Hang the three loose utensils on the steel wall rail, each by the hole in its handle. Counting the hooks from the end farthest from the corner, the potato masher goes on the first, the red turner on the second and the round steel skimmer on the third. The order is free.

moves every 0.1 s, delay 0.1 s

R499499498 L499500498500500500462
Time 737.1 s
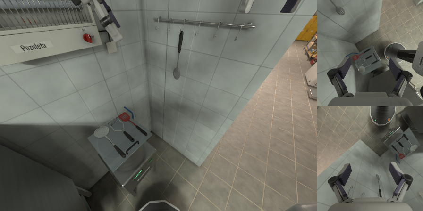C543 R562503337500600500400500493096e564487267 L469516347537590522529512405096e449487259

L495508499499504504500
L489522500497509509500
L481538501495516515500
L474548501492520519500
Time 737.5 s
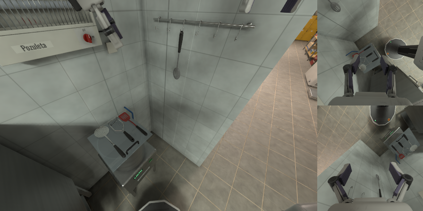C543 R562503337500600500400500493096e564487268 L467521348532593518521511403058e449488260

L467554501490524522500
L462557500488527523500
L459558499486529523500
L457557498484529523500
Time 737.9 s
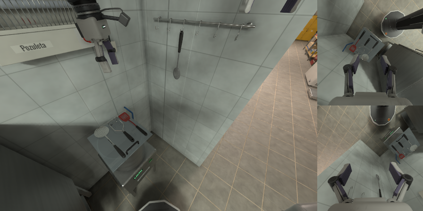C543 R562503337500600500400500493096e564487267 L454542348507600498486499401058e450492269

L455556497483529522500
L453554498482530521500
L453552498482530519500
L452550499481530518500
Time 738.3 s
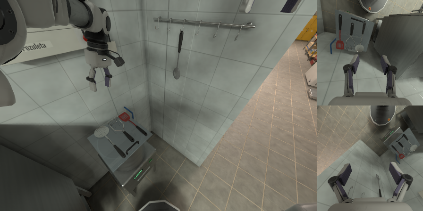C543 R562503337500600500400500493096e564487267 L437564348475595479454469417058e451498280

L453548499481530518500
L454546500480531517500
L457544501480531515500
L459543503479532514500
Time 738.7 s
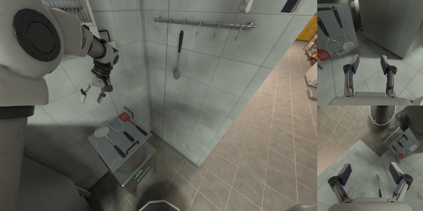C543 R562503337500600500400500493096e564486267 L419582348446579472437440451058e451505290

L463542504479532513500
L468541504478532512500
L472541505478532511500
L476540506478533509500
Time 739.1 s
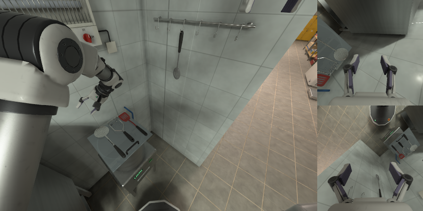C543 R562503337500600500400500493096e564486267 L406598350424561479438422499058e450514299

L481541506478533508500
L486541505477533507500
L492541504477532506500
L496542503477532505500
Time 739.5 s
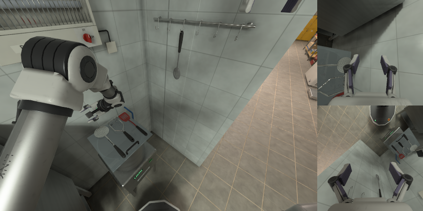C543 R562503337500600500400500493096e564486267 L399614353413549497456423547058e450523307

L501542502477532504500
L504543500476532503500
L509543498476532503500
L512543496476532503500
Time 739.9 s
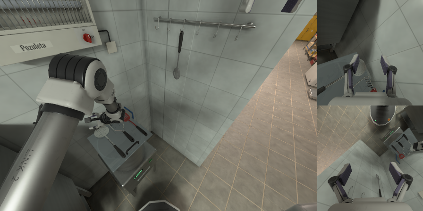C543 R562503337500600500400500493096e564486267 L399631354413546519487443581058e452532312

L516542494477532503500
L519541492477532502500
L522540490478532502500
L524538489480531502500
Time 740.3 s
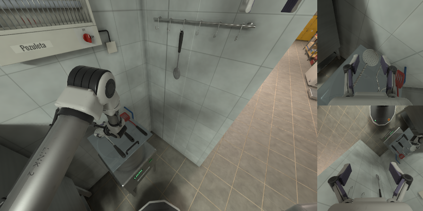C543 R562503337500600500400500493096e564486267 L406647352424552539527471592058e454541316

L524534488482528501500
L523528488485525500500
L520522490488520500500
L516517491491516500500
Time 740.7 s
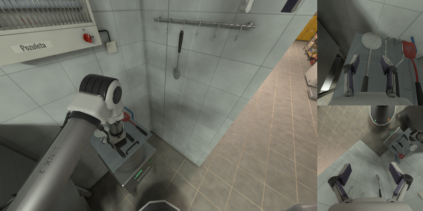C543 R562503337500600500400500493096e564486267 L415660348439561551559492580058e456548318

L510510494494510500500
L504504496
hold
hold
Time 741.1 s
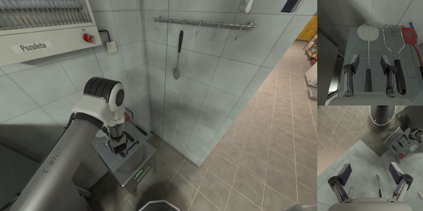C543 R562503337500600500400500493096e564486267 L418664346445564553568498573058e458551319

hold
hold
L499499498
hold
hold
L499499499
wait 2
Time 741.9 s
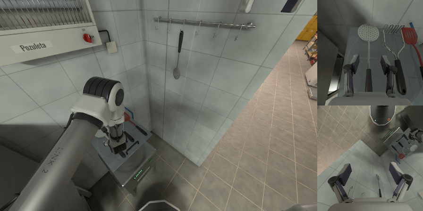C543 R562503337500600500400500493096e564486267 L418663346445564553568498573058e457550319

L497509502500500501500
L493518505501499502500
L490524506501498502500
L489523506501498502500
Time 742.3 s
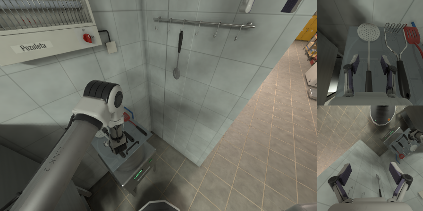C543 R562503337500600500400500493096e564486267 L417668348443563553567499574058e455554320

L490521504500498502500
L491519504
L492515503
L493512503501500501500
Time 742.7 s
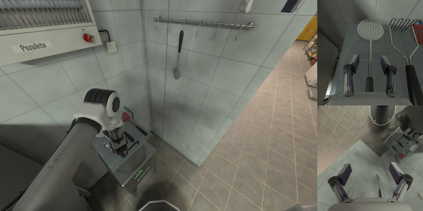C543 R562503337500600500400500493096e564486267 L413676350441562552566500575058e450563323

L496507501
hold
hold
L500499499
hold
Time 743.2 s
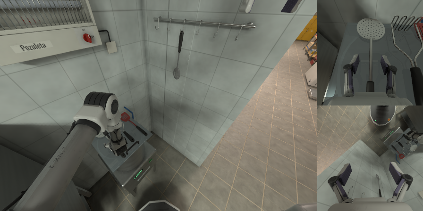C543 R562503337500600500400500493096e564486267 L412679351440561552566500575058e447567324

hold
hold
L500500499
L501500499
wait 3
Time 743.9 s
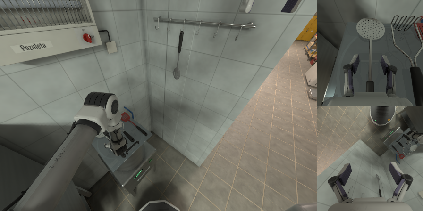C543 R562503337500600500400500493096e564486267 L412679351440561552566500575058e447567324

R500500498500500500462 L499499499500500500460
L499499499500500500460
L499499499500500500460
L500499499500500500462
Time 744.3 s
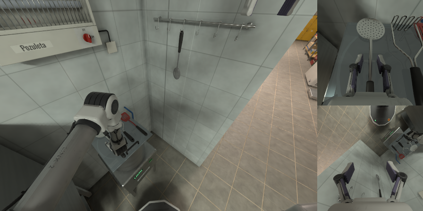C543 R562503337500600500400500493073e564486267 L412679351440561552566500575025e447567324

hold
R499499498
R498500500 L500497499
R490505506500496504500 L499484500
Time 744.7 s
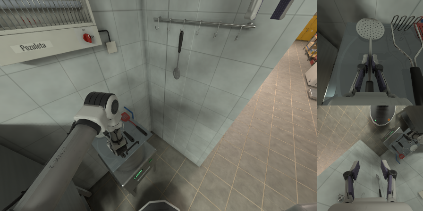C543 R562503337500600500400500493058e564486267 L412679351440561552566500575008e447567324

R480510513500492508500 L497467500499499499500
R471516519500489512500 L493451499496498498500
R466519522500487515500 L489442498493496496500
R461523525499486518500 L487436498491496492500
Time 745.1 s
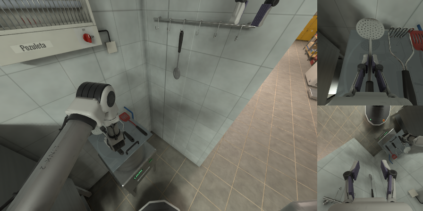C543 R554508342489599499402489482058e563488270 L410666351441564549565501576008e448556322

R458525526499485520500 L489434499489496488500
R456528526499485521500 L499436503490500481500
R455529526499485522500 L510438510493504476500
R456531525498486523500 L521440520498510473500
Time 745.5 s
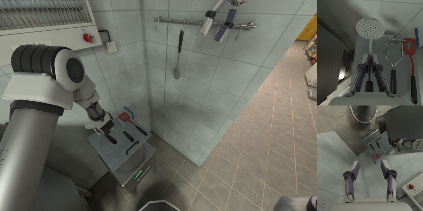C543 R539518353465594492413465464058e561492280 L408642351453580538563500578008e439526310

R458532524498486523500 L527442529503514473500
R460535524497487524500 L530444537509517474500
R462536523497488524500 L531445541512518476500
R464538521497489524500 L529445542515519479500
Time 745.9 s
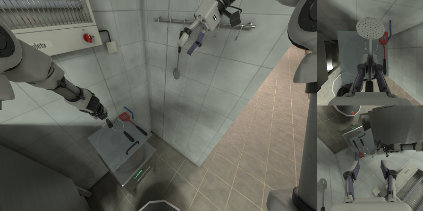C543 R523530363442579480435441452058e559499293 L419621363489587547571474565008e427508295

R467538518498491523500 L527445540517519483500
R469541517497492524500 L526443539520519484500
R469544516497492525500 L526441537523519486500
R470546515497493525500 L527442534523520487500
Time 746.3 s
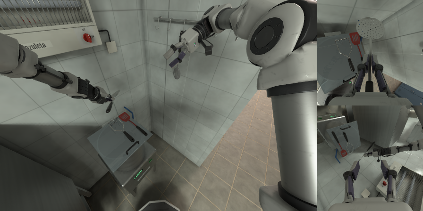C543 R510546370424557469463423448058e557510306 L429600378522574563575446538008e420504288

R471547515498494526500 L528443531524520488500
R471546514498495526500 L531445525524520489500
R470543512499496526500 L534449519525520491500
R469536509500497526500 L539454511524521491500
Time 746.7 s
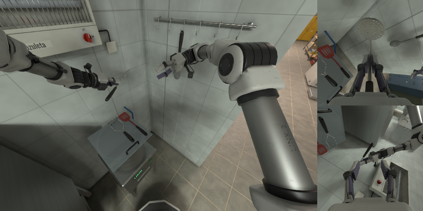C543 R498564377413529460494414449058e553527319 L440579389549548573571430500008e417504287

R468529507502498526500 L543460503522521492500
R468519505503498525500 L544468496519521492500
R468509503503499523500 L544477491515520493500
R465498497503499520500 L538485488511517494500
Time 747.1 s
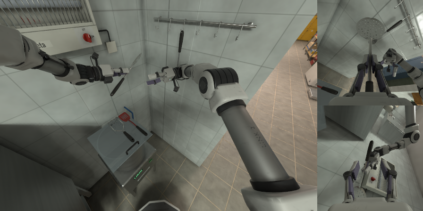C543 R486574380410501457524418448058e547547327 L456566391571524566559428463008e421505289

R460490491503499517500 L532491487508513495500
R460485485503498514500 L523494487505510496500
R463484483502498511500 L518497489503508497500
R472487485 L510498493502505499500
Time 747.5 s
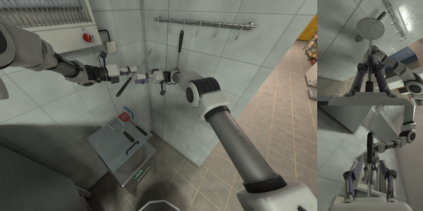C543 R471570377412483455542428445058e537556328 L467562386582513556547429447008e427507292

R481492489
R491496493 L502499498
hold
hold
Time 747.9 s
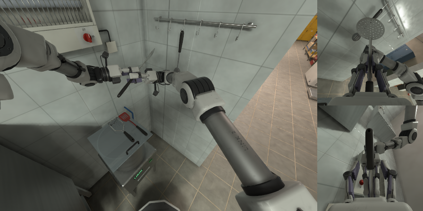C543 R463568375413480454545429446058e532555326 L469562386584512553545430445008e428507293

hold
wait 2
R502498496 L502499498
R503498495
R503498495
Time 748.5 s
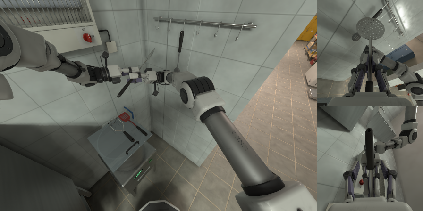C543 R463568374413480454545429446058e532554326 L469562386584512553545430445008e428507293

L502498498
hold
hold
R501499497501500501460
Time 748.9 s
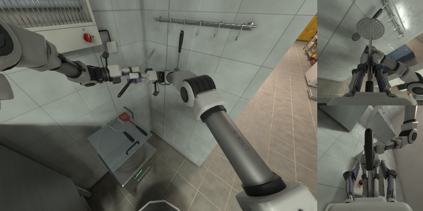C543 R464567374413480454545429445058e531553326 L470562386584512553545430445008e429507293

R501499497501500501460
R501499497500500500460
R501499498500500500460
R501499498500500500477
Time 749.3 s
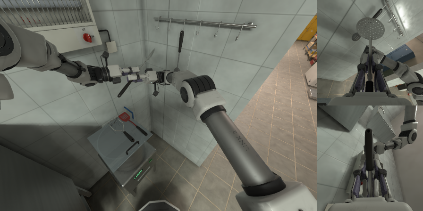C543 R464568374413480454545429445019e531553326 L470562386584512553545430445008e429507293

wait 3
L501499498
hold
hold
L501499498500500500540
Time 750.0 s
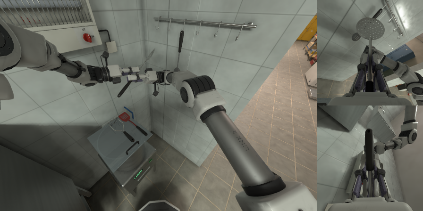C543 R464568374413480454545430445018e531553326 L469562386584512553545430445008e429507293

L501499498500500500540
L501499498500500500540
L501499499500500500525
hold
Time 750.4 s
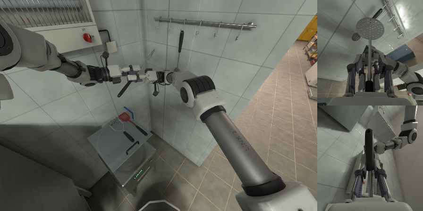C543 R464568374413480454545430445018e531554326 L469562386584512553545430445053e429507293

hold
L498499496
L487499490
R505499498501500499500 L476502486498498501500
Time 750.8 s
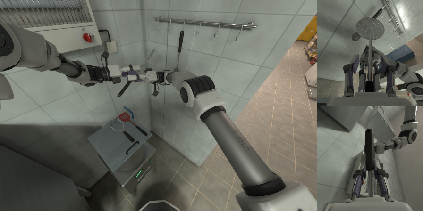C543 R464568374413480454545430445018e531554326 L469562385584512553545430445058e428507293

R516502502504501498500 L471512489495495503500
R528506505508501495500 L474526497491491507500
R539510506514501491500 L482543509487487510500
R544511504518500487500 L488558518483484513500
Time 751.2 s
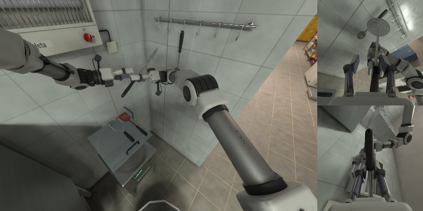C543 R469569376412485454543431442018e536553327 L460567383580518557551428452058e421506290

R543512499522499484500 L490566522481481515500
R538511495524498482500 L488570521480479516500
R531510490525496480500 L485571517480478516500
R524509488525496480500 L484571514481478516500
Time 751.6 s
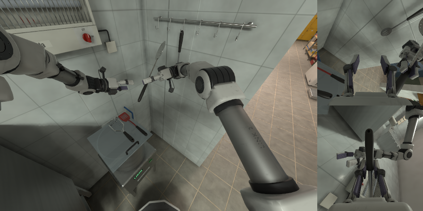C543 R484574376412513454531442425018e543543325 L454591390560546566571431483058e424511296

R519509487526495480500 L484573511482477516500
R516509488526494480500 L487573508483477516500
R515507489525492480500 L490574504484476517500
R515506491525492481500 L493571500486476518500
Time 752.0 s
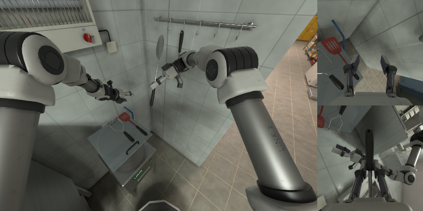C543 R492578373423549460523463410018e545528319 L448619396530571564582447520058e435522307

R516503493525491482500 L497569494488476518500
R518501495525491482500 L501565489489478517500
R519498497525490482500 L505557485492480515500
R521496499524490482500 L506547483494483513500
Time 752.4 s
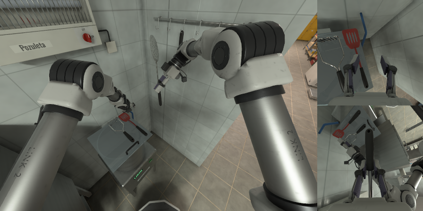C543 R498580370442577473528488405018e541516309 L445645395495584554581472552058e449538315

R522492502524489483500 L507535484497487511500
R524489504524488483500 L505525486498491508500
R525485506524487483500 L503513491
R526482507523486483500 L501504496500498502500
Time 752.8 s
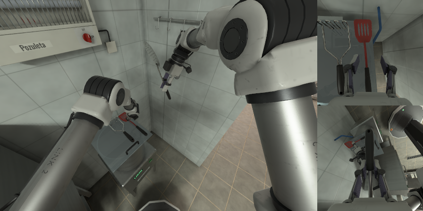C543 R507578372464593494541510409018e538507298 L447660390473585546573487567058e459550317

R527478509522486483500 L500499498
R527475510522485483500
R528472511522485482500
R528469511521484482500
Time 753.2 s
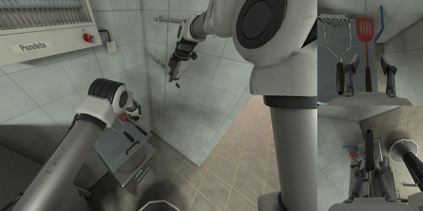C543 R517570376484597519561524425018e536500288 L448661389471584545572488569058e461551318

R527464512520484482500
R527461512520484482500
R527458511519484481500
R527456510518484481500
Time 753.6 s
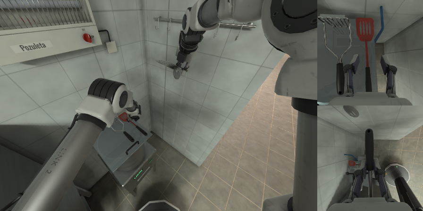C543 R528558381500590543581525448018e537494279 L448661390471584545572488569058e460551318

R526454510518484480500
R525453510517484480500
R523455508516485481500
R521458507514487483500
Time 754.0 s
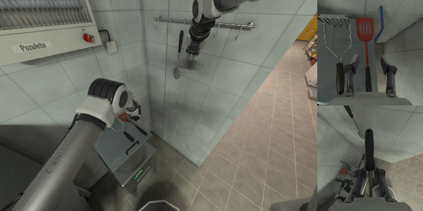C543 R538541385510576564595511472018e541490272 L448661390471584545572488569058e460552318

R517466506511490485500
R513476506508493489500
R508488508505496493500
R505496508503497496500
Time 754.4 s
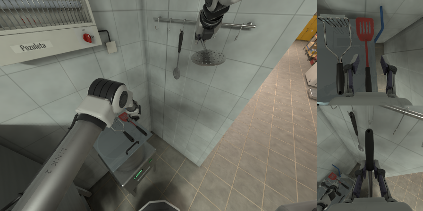C543 R545527388513563576599495487018e545488268 L448661390471584545572488569058e460552318

R502500505
hold
hold
R499499497
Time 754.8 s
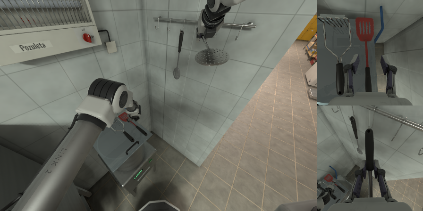C543 R547527391513561578599491490018e547488269 L448661390471584545572488569058e460552318

hold
hold
L499500499
R498500500 L498501499
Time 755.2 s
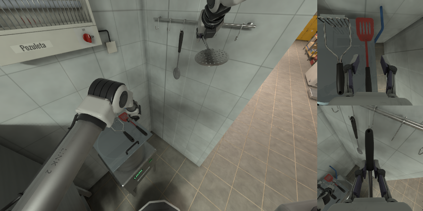C543 R547527391513561578599492490018e547488269 L448661390471584545572488569058e460552318

hold
L498500498
hold
hold
R499499498
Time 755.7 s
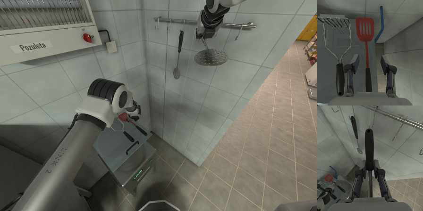C543 R546527391513561578599492490018e547488269 L447662390471584545572488569058e460552318

R499498502
R501498511
R502497520499501500500
R503497525
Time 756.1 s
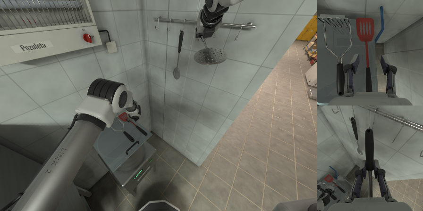C543 R547527394513561578599492490018e547489271 L447661390471584545572488569058e460552318

R503498524499501500500
R503499519
R502500512500500500500
R500501505
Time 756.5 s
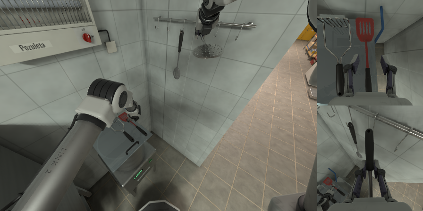C543 R548527403514563577599492489018e548493281 L447662390471584545572488569058e460552318

R500504500
R499505499
R499506499
R499507499
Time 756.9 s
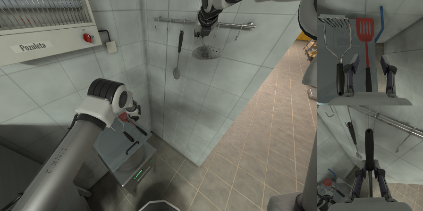C543 R548528405514562577599492489018e549494283 L447661390471584545572488569058e460552318

R500507498
R500506498
R500504498
hold
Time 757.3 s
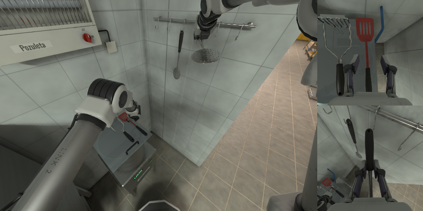C543 R548531405514562577599492489018e549494283 L447662390471584545572488569058e460552318

R499501498
hold
hold
hold
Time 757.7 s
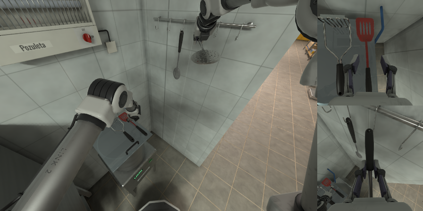C543 R548532405514562577599492489018e549494283 L447662390471584545572488569058e460552318

hold
R500498497
hold
R500498497
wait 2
R500501499503501498500
